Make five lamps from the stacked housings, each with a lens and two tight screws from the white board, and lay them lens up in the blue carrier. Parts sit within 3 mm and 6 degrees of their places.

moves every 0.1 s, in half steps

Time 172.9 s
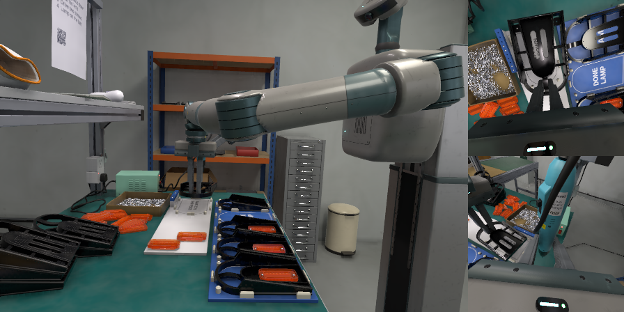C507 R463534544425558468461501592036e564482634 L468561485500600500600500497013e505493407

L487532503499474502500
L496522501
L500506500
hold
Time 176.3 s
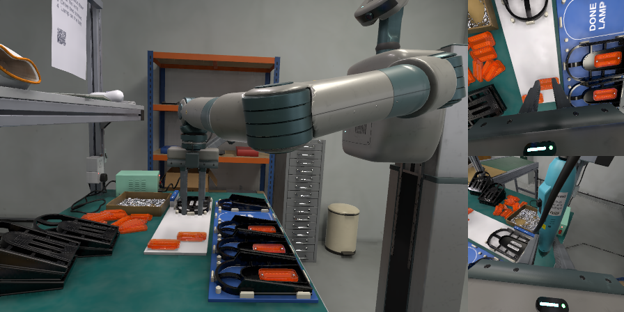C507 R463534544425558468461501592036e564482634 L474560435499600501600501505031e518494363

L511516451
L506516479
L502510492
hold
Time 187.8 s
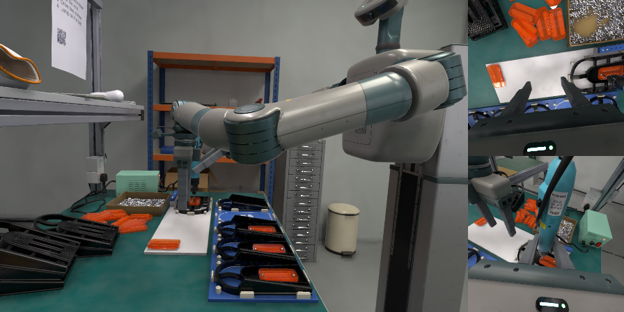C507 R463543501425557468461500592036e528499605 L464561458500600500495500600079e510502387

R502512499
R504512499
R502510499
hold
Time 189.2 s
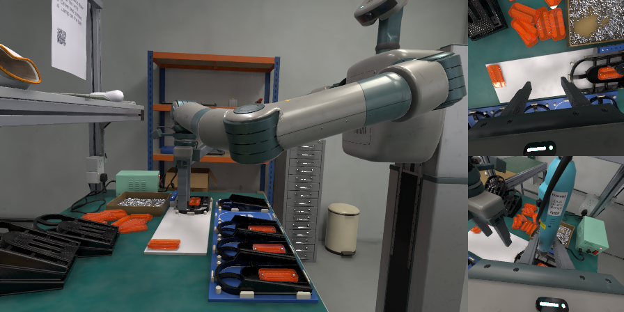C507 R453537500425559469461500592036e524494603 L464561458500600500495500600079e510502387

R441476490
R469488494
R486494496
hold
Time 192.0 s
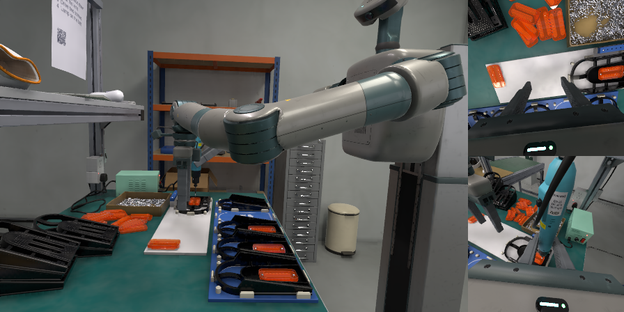C507 R462540516424557468461500592036e540493618 L464561458500600500495500600079e510502387

hold
hold
hold
R504496499 L502498507500516500460
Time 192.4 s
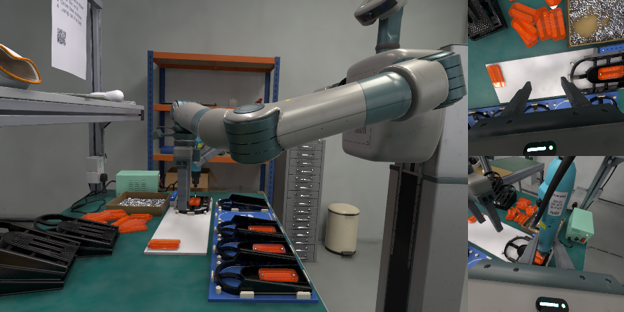C507 R462540516424557468461500592036e540493618 L464561458500600500495500600078e510502387

R504498501 L503500519500534500460
R504500501 L505502536500562500466
R504504501 L507502552500584500500e485484541
R504504501 L509504560500598500500e483482549
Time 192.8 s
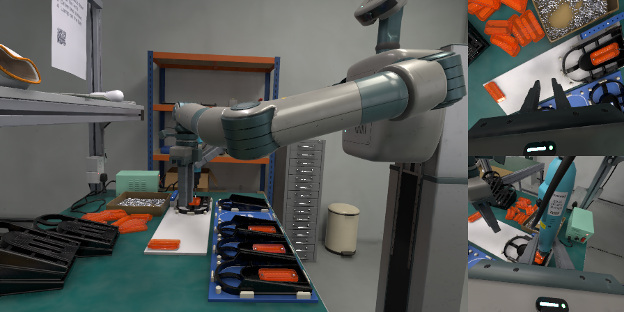C507 R462541517424557468461500592036e540494618 L465561465500600500533500594030e509500391

R502506499 L508502564500606500500e483482554
R502506499 L508502564500608500500e484482558
R503508497 L507502566502610501500
R505510497 L508502564502608501500
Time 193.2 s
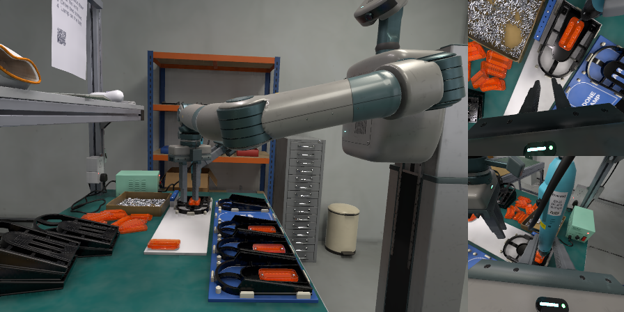C507 R462543517424557468461500592036e541495618 L466562476500600499583500555030e506497400

R504510499 L506504562502602501500
R502512499 L507502552500584500500
R502514499 L505502536500564500500
R501512498 L503500519500538500500
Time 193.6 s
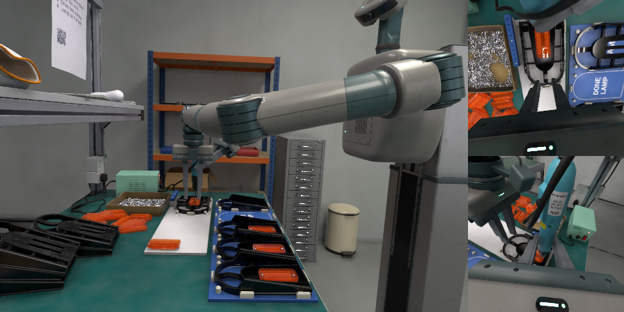C507 R463544517424556468461500592036e541496618 L467563485501600499600500510030e505496409

hold
R501510498
hold
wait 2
R502490499 L500512500502498501500
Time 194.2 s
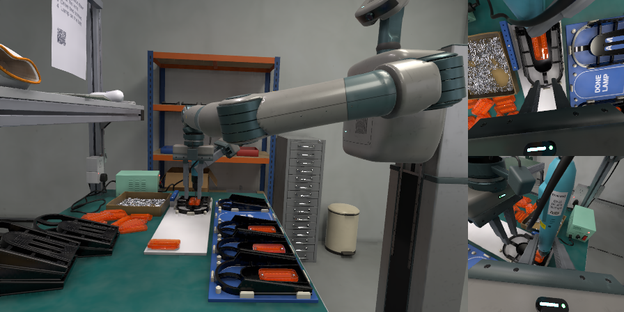C507 R463544517424556468461500592036e541496618 L467563485500600499600500505030e505495410

R501468504 L498528501
R502450532 L498540499
R505440568e550442547 L501542498
R509448606 L504540499
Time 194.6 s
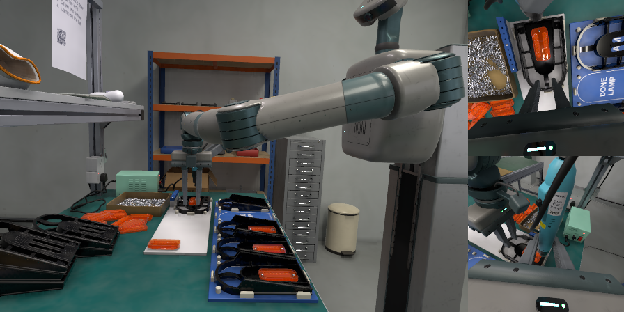C507 R462539522425557468461500592036e544491622 L466569486501600500600499506030e506499410

R509460627 L504536499
R506474616500500500500 L504524499
R505482590500500500500 L501512498
R503488551
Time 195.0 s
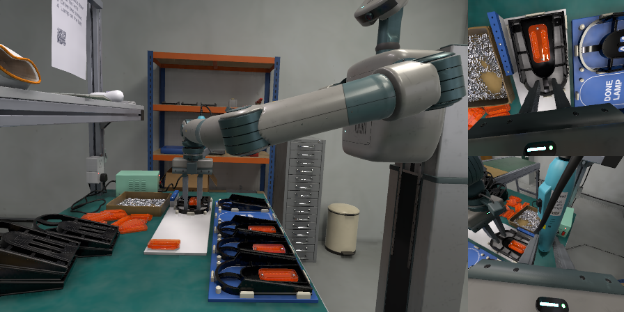C507 R463534542425557468461500592036e561482632 L466574486500600500600500506030e507502411

hold
hold
R502494499
hold
L502496499499500502470
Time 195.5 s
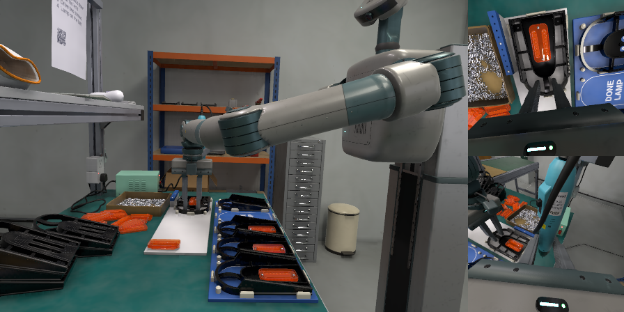C507 R463534544425558468461500592036e564482634 L466575486500600500600500506030e507502411

hold
hold
hold
L503494497
L503474497
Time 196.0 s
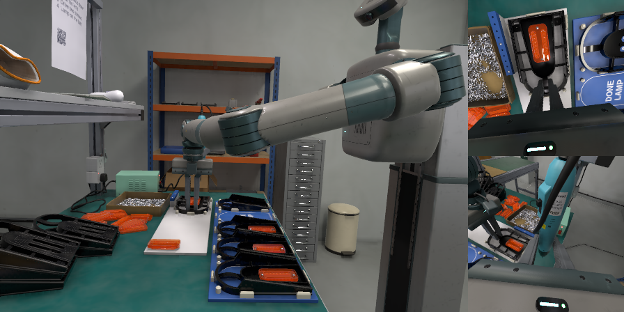C507 R463534544425558468461500592036e564482634 L466574486500600500600500506013e507502411

L504450499
L509422496502510501500e487456494
L519412493501522498500e490450485
L532432488501544498500e491458479
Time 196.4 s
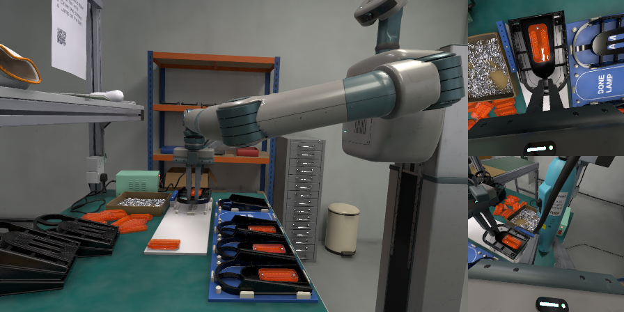C507 R463534544425558468461500592036e564482634 L467564485499600500600501501013e505495409

L543464485501562498500
L552488483500574500500
L555496482500578500500
L555498482501578498500
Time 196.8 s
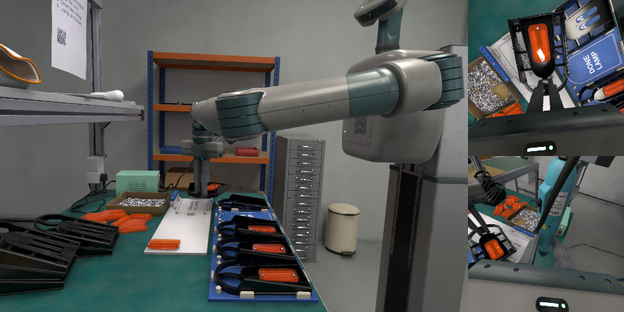C507 R463534544425558468461500592036e564482634 L475559483499600500592500461013e505493403

L555498480501578498500
L555498480501578498500
L555498480500580500500
L555498482501580498500
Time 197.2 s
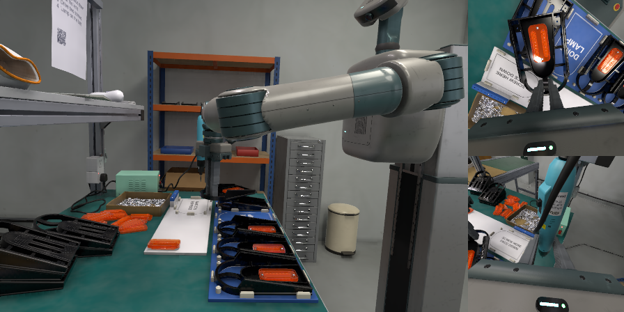C507 R463534544425558468461500592036e564482634 L484560480500600500564500423013e506492397

L555498482501578498500
L555500482501576498500e504492478
L552504483500572500500e504494478
L541518486500556500500e504502485
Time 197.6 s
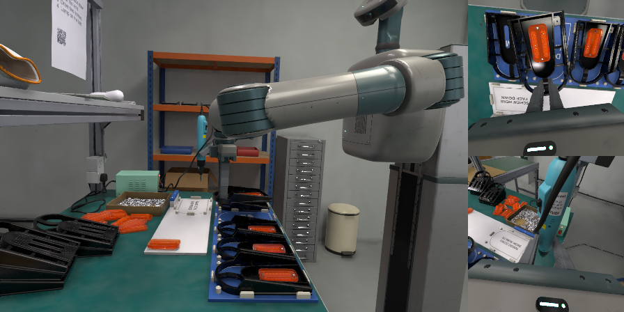C507 R463534544425558468461500592036e564481634 L492560477500600500528500404013e506491393

L527532491501536498500
L514528493501518498500
hold
hold
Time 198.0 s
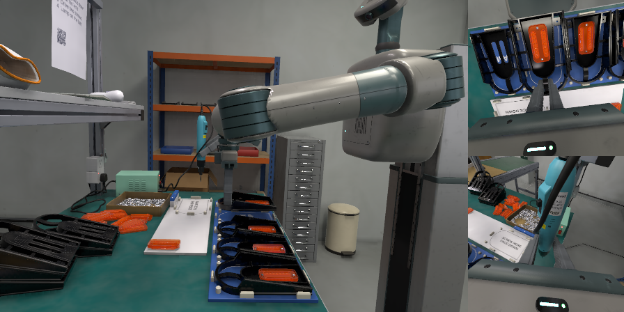C507 R463534544425558468461500592036e564481634 L496565476500600500506500400013e507493391

hold
L504512499
L505528497
L505540497
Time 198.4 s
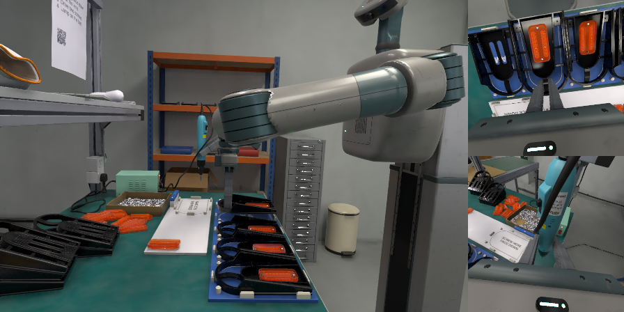C507 R463534544425558468461500592036e564481634 L496568476501600500506500400013e507494391

L503540497
L501536498
L502528499
L502516499
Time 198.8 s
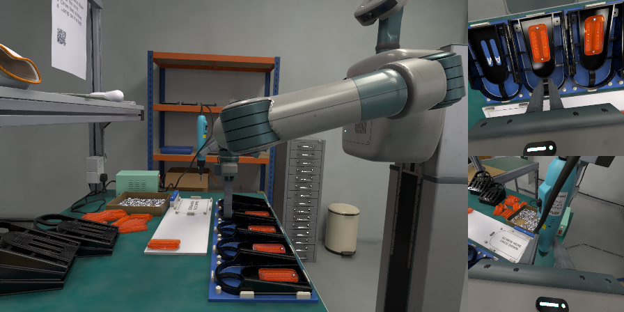C507 R463534544425558468461500592036e564481634 L496574475501600500506500400013e508499392

L502506499
hold
hold
L502500499500498500518
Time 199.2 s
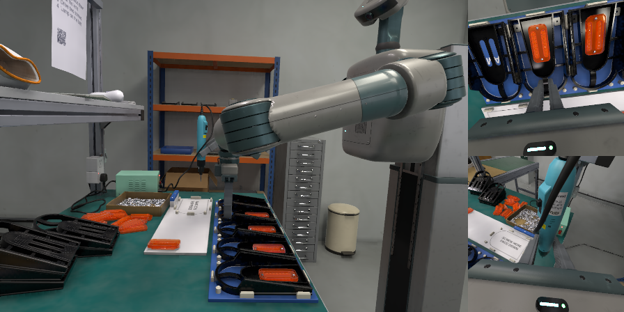C507 R463534544425558468461500592036e564481634 L496575475500600500506500400013e508499392

hold
hold
hold
L502486499
L502468499
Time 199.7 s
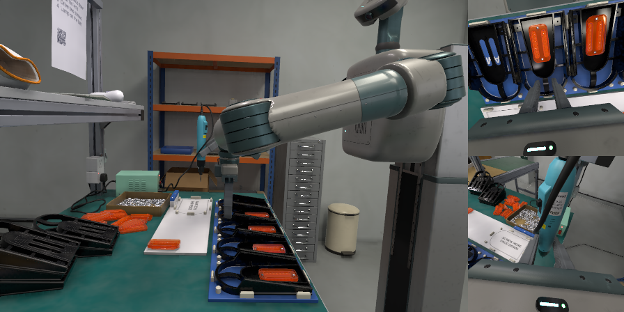C507 R463534544425558468461500592036e564481634 L496574475500600500507500400031e508499392

L501444504
L500424515
L498426545
L496448586500502500500
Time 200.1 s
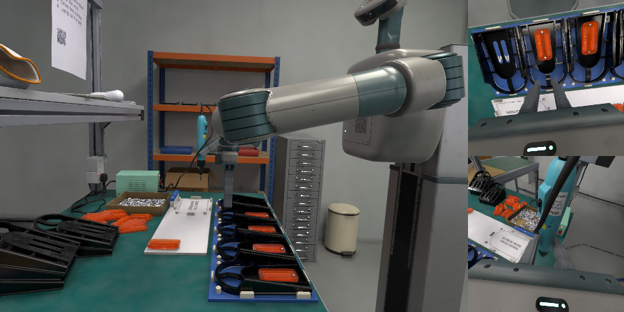C507 R463534544425558468461500592036e564481634 L496564478500600500507500400031e506493394

L495476617
L494494631
L494510614
L497528580
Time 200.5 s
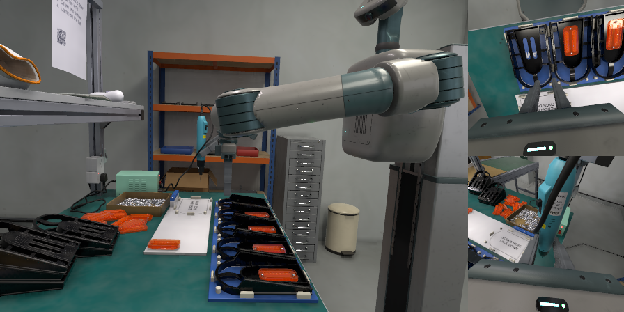C507 R463534545425558468461500592036e564481634 L495561499501600499506499400031e504492415

L499544543
L500550516
L501550504
L502546501
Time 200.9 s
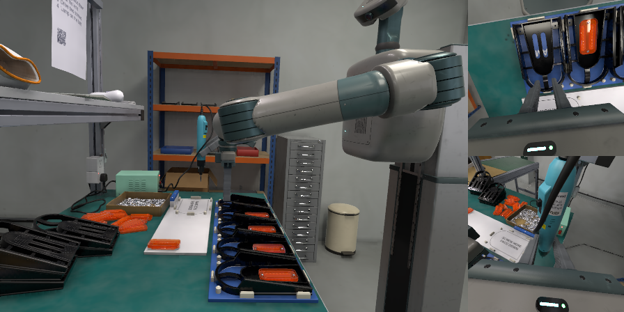C507 R463534544425558468461500592036e564481634 L494570505501600500506500400031e505497421

L502536499
hold
hold
hold
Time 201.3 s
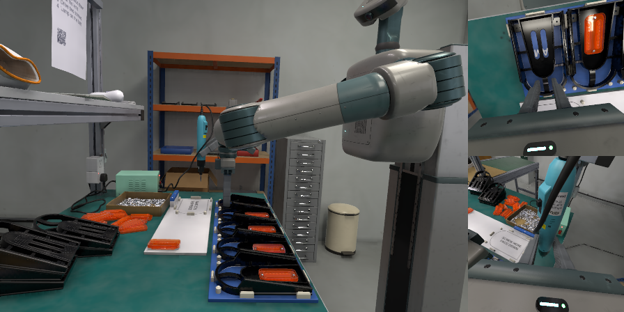C507 R463534544425558468461500592036e564481634 L494574505500600500506500400031e506500421

L502498499
hold
L502498499500500500469
hold
hold
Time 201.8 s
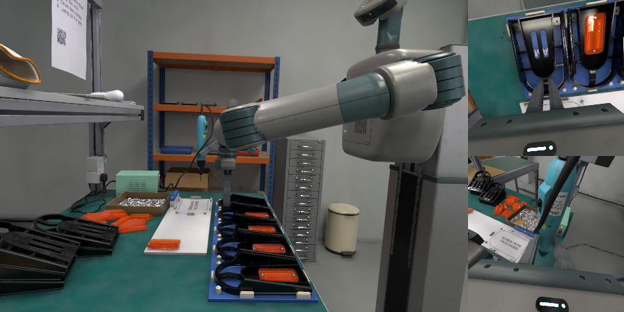C507 R463534544425558468461500592036e564481634 L494574505500600500506500400013e506500421

hold
L502486499e497488505
L502462499e493474502
L499434498500494500500
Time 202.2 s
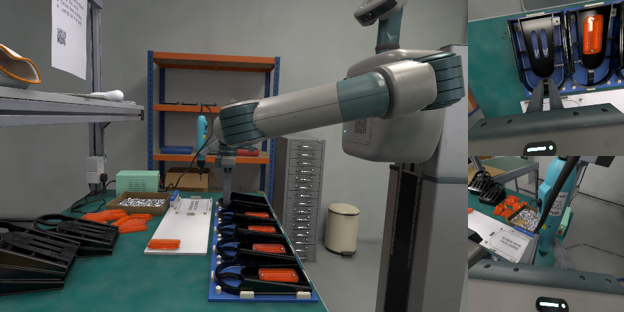C507 R463534544425558468461500592036e564482634 L494571505500600500506500400013e506498421

L494412492500486500500
L482420483500468500500
L470448473500448500500
L459478466500430500500
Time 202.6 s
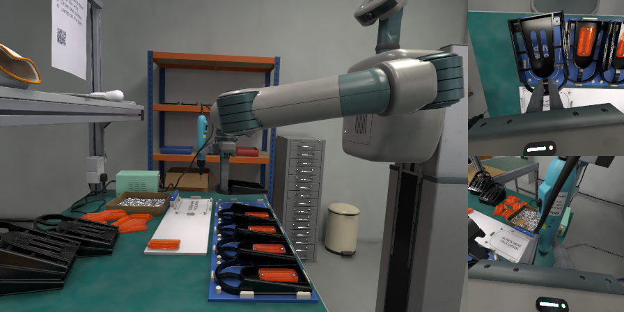C507 R463534544425558468461500592036e564482634 L490560502500600500528500404013e504491419

L454494465500422500500
L454498465500422500500
L454498465500422500500
L454496465500422500500e501502482
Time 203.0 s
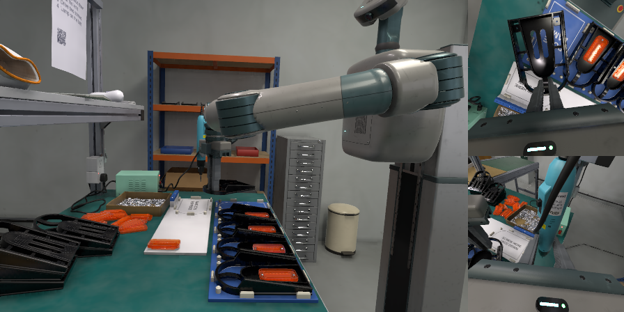C507 R463534544425558468461500592036e564482634 L482559497500600500569500428013e504493415

L454496463500422500500e500500484
L454496463499422502500e500500484
L454498463499422502500e502504486
L454498465500422500500e503508488
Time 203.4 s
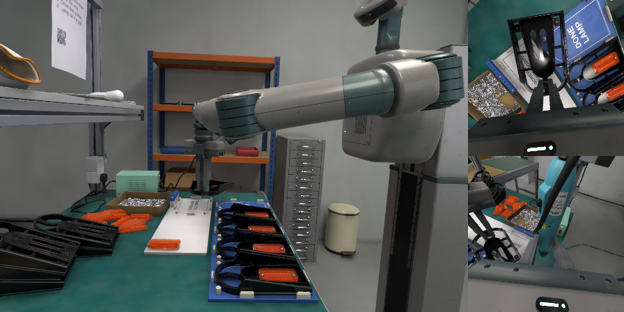C507 R463534544425558468461500592036e564482634 L473559490500600500594500467013e504493411

L456500465502422501500e501504490
L463510469500434500500e503512495
L475526479499454502500e504520499
L487530488499476502500e505522503
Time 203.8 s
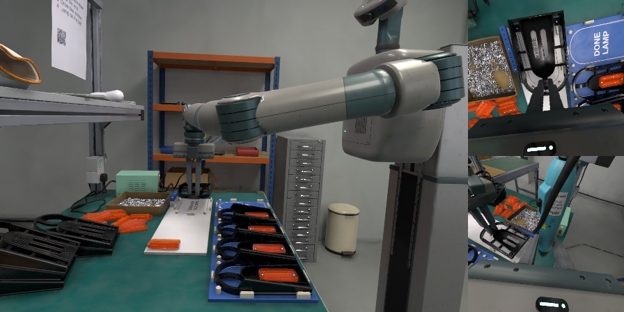C507 R463534544425558468461500592036e564482634 L467562486500600500600500503013e505495410

L495522495e503514503
L501506498502496501500
hold
L503498497
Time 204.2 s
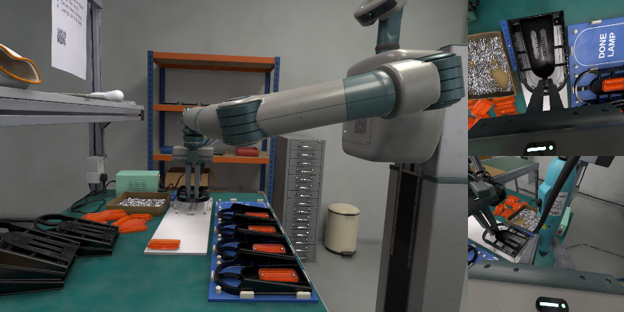C507 R463534544425558468461500592036e564482634 L466564486500600500600500506013e505496409

hold
L503506497
L503518497
L503532497
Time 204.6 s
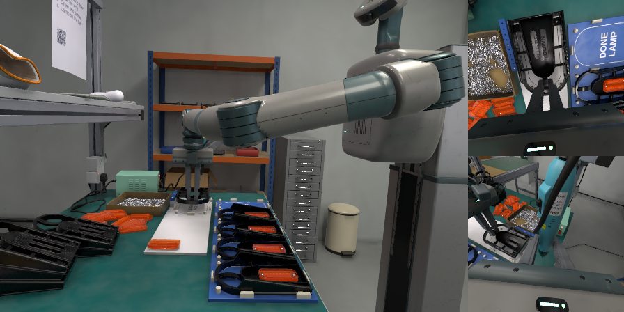C507 R463534544425558468461500592036e564482634 L466567485500600500600500506013e505497409

L501540498500502500500
L501538498
L502532499
L504522499
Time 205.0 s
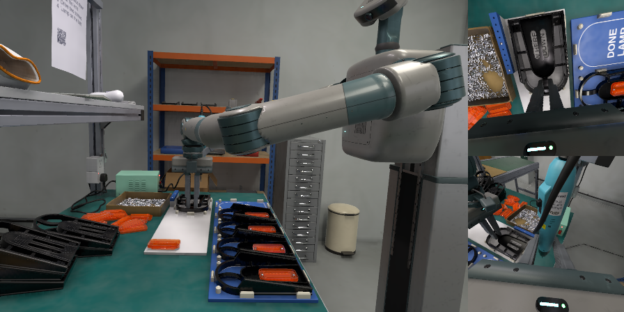C507 R463534544425558468461500592036e564482634 L466573485501600500600499505013e506501410

L502512499
hold
L502498499500500500500
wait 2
L503498497500500500518
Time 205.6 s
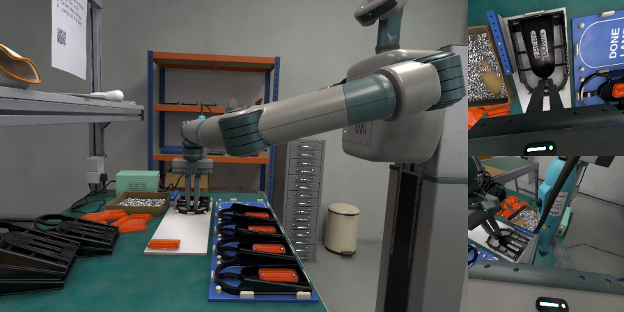C507 R463534544425558468461500592036e564482634 L466574485500600500600500506013e507502410

hold
hold
hold
L502488499
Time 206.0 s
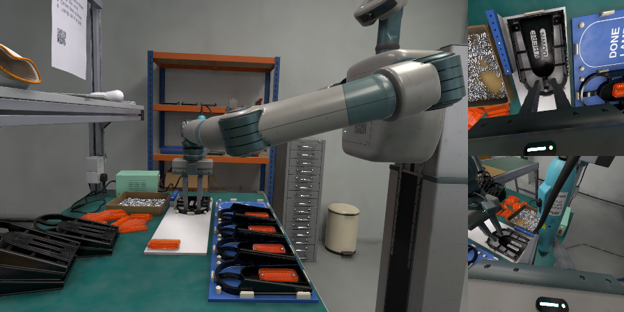C507 R463534544425558468461500592036e564482634 L466575485500600500600500506031e507502410

L502468499
L500444492
L500422477
L498426448
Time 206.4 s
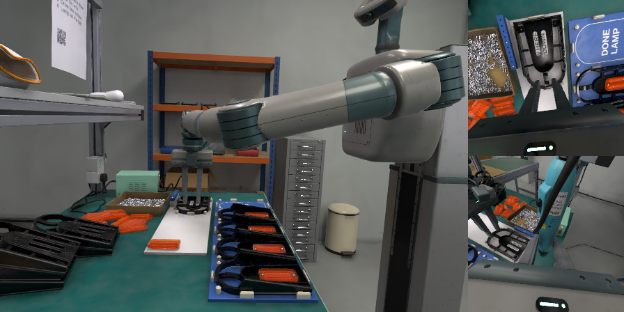C507 R463534545425558468461500592036e564482634 L466565483500600500600500506031e506498408

L493448409e502470424
L492476376e511480399
L490492359
L492496355
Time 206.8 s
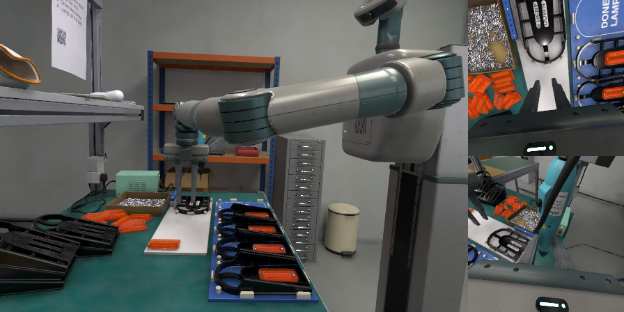C507 R463534544425558468461500592036e564482634 L464561463500600500600500506031e507494392

L491496357
L491496357
L489496356
L489496358
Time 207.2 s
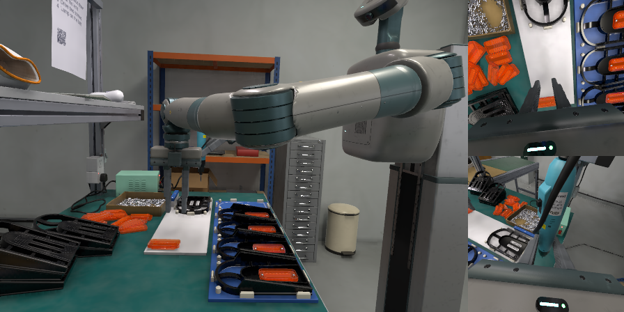C507 R463534544425558468461500592036e564482634 L462560438500600501600500505031e513493372

L490496361
L492500382e535486433
L496510414e524494457
L499514450
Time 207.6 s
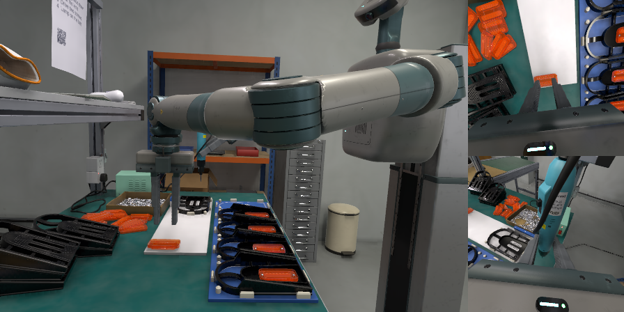C507 R463534544425558468461500592036e564481634 L460561419500600501600500505031e520492359

L500516477
L500510492
hold
hold
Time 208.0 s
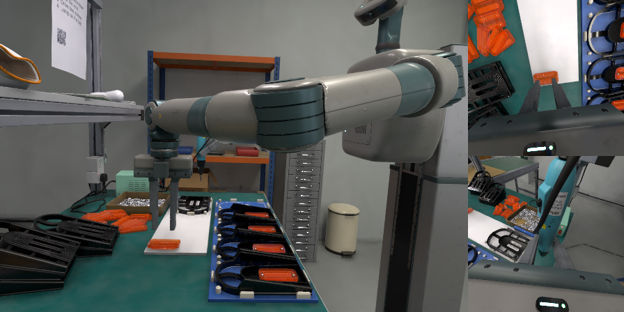C507 R463534544425558468461500592036e564481634 L460563418500600500600500506031e521493358

hold
L502512499498500501540
L502528499498500501540
L502538499500500500540
L502538499500500500518
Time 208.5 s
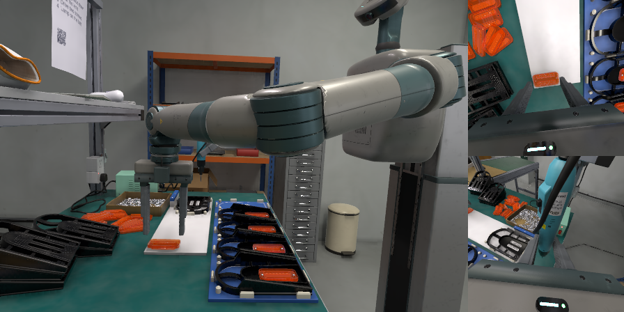C507 R463534544425558468461500592036e564481634 L460567418500600499600500506079e521495359

L502536499
L502532499
L502520499
hold
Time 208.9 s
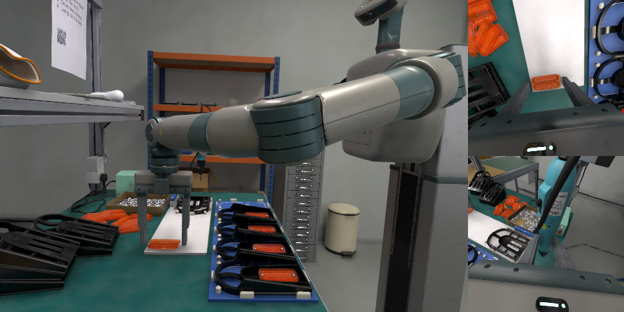C507 R463534544425558468461500592036e564481634 L460573417500600499600500506087e521498360

hold
hold
L502498499500500500486
hold
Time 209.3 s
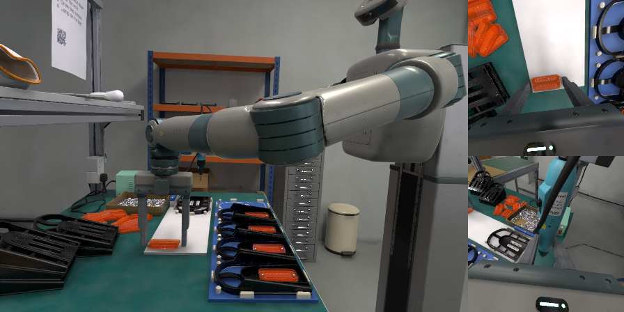C507 R463534544425558468461500592036e564481634 L460573418500600499600500506075e521498360

hold
L502498499
L502494499
L502478499500500500496
L503456503
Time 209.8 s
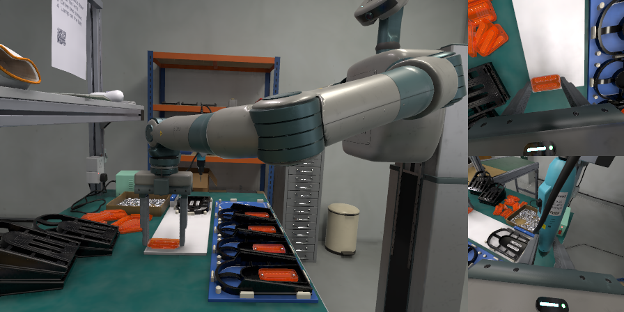C507 R463534544425558468461500592036e564481634 L460573418500600499600500506076e521498360

L504436522500490500500
L504428547500476500500
L506446585500458500500
L508470616500442500500e456496579
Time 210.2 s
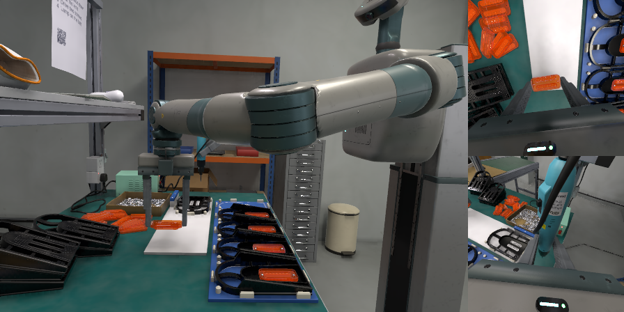C507 R463534544425558468461500592036e564481634 L460562425500600499598500518076e518494363

L511492636500434500500
L510498641500430500500
L511500644502430501500
L511500644501428502500
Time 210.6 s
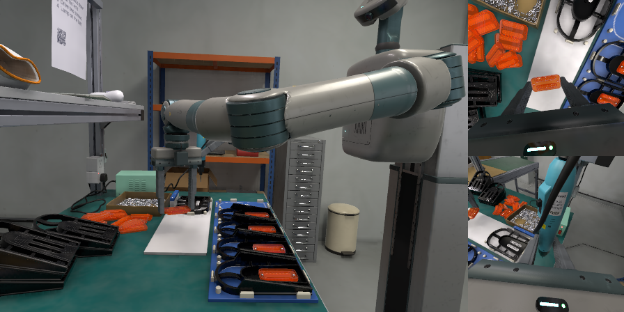C507 R463534545425558468461500592036e564481634 L461561449501600499583500555076e511496380

L511498644501428502500
L511498644500428500500e474508628
L511498644500430500500
L511498644502430501500
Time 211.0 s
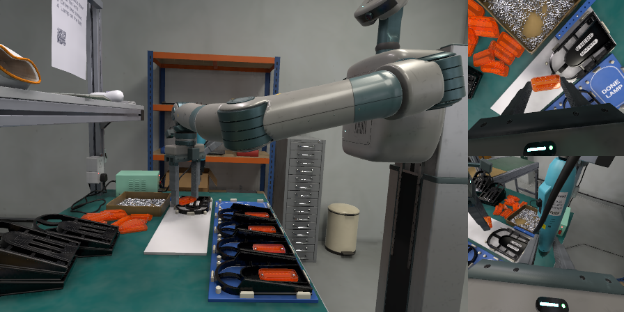C507 R463534544425558468461500592036e564482634 L463561474501600499552500585076e506498402

L511498644501430502500
L510500639501430502500
L510504631501434502500
L510508617501442502500
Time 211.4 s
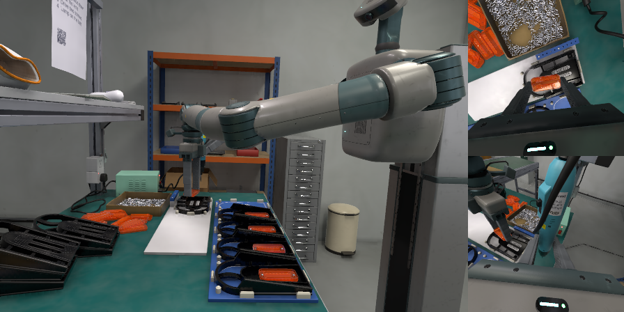C507 R463534545425558468461500592036e564482634 L464562499501600500513500599076e506499425

L508520579501460502500
L504530538
L502528509
L502518499
